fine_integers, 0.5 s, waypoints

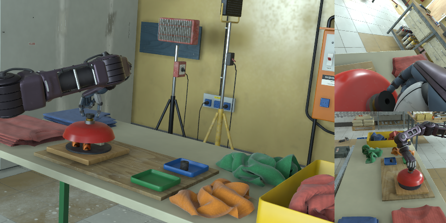R 538 -27 156, 0 0 -100, -46 89 0, 22, tips 13 15 105, 13 63 105, 5 37 62, -8 34 55, -18 33 50. Base. Camera -644 -1062 505, 84 51 -20, 53 -84 7
53817,-2735,15643,7488,-30489,27,2249,1279,1485,10465,1307,6337,10520,515,3650,6202,-841,3352,5534,-1778,3299,4965,0,0,0

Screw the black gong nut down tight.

53818,-2687,15652,6402,-30724,-14,1467,1261,1806,10478,1214,5614,10528,516,3653,6214,-841,3346,5463,-1755,3301,4978,8,0,1
